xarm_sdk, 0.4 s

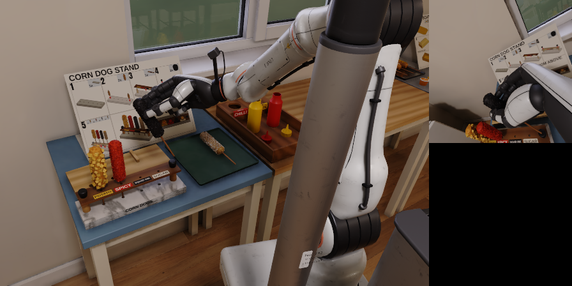R 530 311 278, -18 89 -42, 98 15 -11, 29, tips 22 40 178, 30 90 178, 6 90 177, -14 57 94, -30 56 85. Base. Camera -327 346 749, 80 -21 -56, -23 -97 4
arm.set_servo_cartesian([530.2, 311.1, 278.3, -165.7, -64.4, 85.6])
arm.set_gripper_position(178)
arm.move_thumb(22.3, 40.2, 177.5)
arm.move_index(30.4, 90.0, 178.0)
arm.move_middle(6.1, 90.0, 177.4)
arm.move_ring(-13.8, 57.4, 93.9)
arm.move_little(-30.0, 55.8, 84.5)
base.move(0.0, 0.0, 0.0)

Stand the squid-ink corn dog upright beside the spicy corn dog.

arm.set_servo_cartesian([497.4, 334.6, 272.6, -188.5, -86.3, 116.2])
arm.set_gripper_position(87)
arm.move_thumb(23.3, 57.5, 173.0)
arm.move_index(29.9, 81.9, 175.7)
arm.move_middle(6.3, 83.8, 174.9)
arm.move_ring(-13.8, 57.4, 94.0)
arm.move_little(-29.8, 56.0, 84.2)
base.move(0.0, -0.2, 0.0)
